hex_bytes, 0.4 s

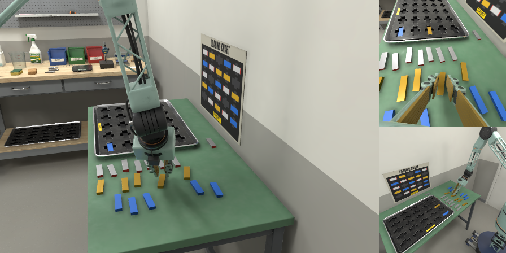R -100 599 1006, 3 82 57, 100 0 -5, 26. Base. Camera 651, 0 39 92, 100 0 0

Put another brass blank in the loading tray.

7877F88B3800800800D3F800800800
